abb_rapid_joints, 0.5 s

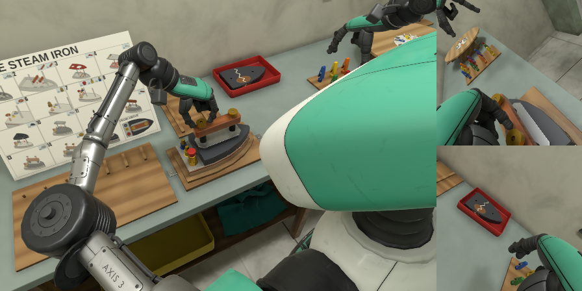R joints 99 112 -57 130 91 -80 32, 381 -420 242, 1 0 -100, 98 -20 1, 96, tips 15 -12 123, 24 106 124, 6 106 125, -10 40 66, -21 39 59. L joints 99 19 -75 73 116 -80 -57, 521 -52 151, -2 -5 -100, 36 93 -5, 18, tips 16 -24 124, 15 -70 125, 7 -44 69, -10 -41 61, -22 -40 55. Torso joints 173. Base. Camera 73 240 655, 53 -40 -75, -63 -78 -2
T_ROB_R: MoveAbsJ [98.9,112.1,-56.5,130.0,91.1,-80.1,32.0], vmax, fine, tool0;
T_ROB_R: g_MoveTo 96.0;
T_ROB_R: Set_thumb [14.8,-12.3,122.6];
T_ROB_R: Set_index [23.8,106.1,124.1];
T_ROB_R: Set_middle [6.0,106.4,125.4];
T_ROB_R: Set_ring [-9.7,39.9,65.9];
T_ROB_R: Set_little [-21.1,38.7,59.4];
T_ROB_L: MoveAbsJ [98.9,18.7,-74.8,72.7,116.0,-80.4,-57.3], vmax, fine, tool0;
T_ROB_L: g_MoveTo 18.2;
T_ROB_L: Set_thumb [15.5,-23.5,124.2];
T_ROB_L: Set_index [15.0,-69.7,125.1];
T_ROB_L: Set_middle [6.5,-43.8,68.7];
T_ROB_L: Set_ring [-9.7,-40.9,60.7];
T_ROB_L: Set_little [-21.7,-40.3,54.9];
Set_torso [173.3];
Set_base [0.0,0.0,0.0];

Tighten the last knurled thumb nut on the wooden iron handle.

T_ROB_R: MoveAbsJ [98.7,112.2,-56.8,130.0,91.0,-79.9,31.9], vmax, fine, tool0;
T_ROB_R: Set_thumb [15.4,-13.0,122.8];
T_ROB_R: Set_middle [6.0,106.6,125.4];
T_ROB_R: Set_ring [-9.8,39.9,65.8];
T_ROB_R: Set_little [-20.9,38.6,59.3];
T_ROB_L: MoveAbsJ [107.5,31.8,-86.6,103.5,81.2,-57.6,22.3], vmax, fine, tool0;
T_ROB_L: g_MoveTo 19.4;
T_ROB_L: Set_thumb [14.5,-23.5,124.2];
T_ROB_L: Set_index [15.0,-70.6,125.1];
T_ROB_L: Set_middle [6.6,-43.9,72.3];
T_ROB_L: Set_ring [-9.7,-40.1,66.1];
T_ROB_L: Set_little [-21.4,-39.1,59.4];
Set_torso [174.2];
Set_base [0.0,0.1,0.0];
